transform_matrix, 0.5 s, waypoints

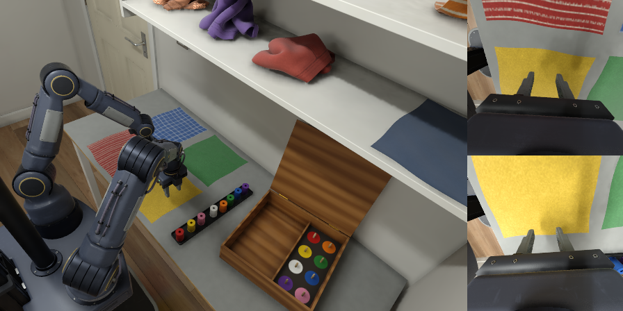R 445 -12 867, 0 0 -100, 100 0 0, 44. L 443 158 867, -1 0 -100, 100 1 -1, 44. Base. Camera 40 -659 1835, 53 47 -70, 73 -68 10
right matrix: -0.005 1.000 -0.003 0.445 1.000 0.005 0.004 -0.012 0.004 -0.003 -1.000 0.867; gripper: 0.044
left matrix: -0.006 1.000 -0.006 0.443 1.000 0.006 0.001 0.158 0.001 -0.006 -1.000 0.867; gripper: 0.044
base: 0.000 0.000 0.000

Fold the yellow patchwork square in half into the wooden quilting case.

right matrix: 0.004 1.000 0.008 0.442 1.000 -0.004 0.000 -0.010 0.000 0.008 -1.000 0.812
left matrix: 0.003 1.000 0.003 0.443 1.000 -0.003 -0.002 0.160 -0.002 0.003 -1.000 0.812
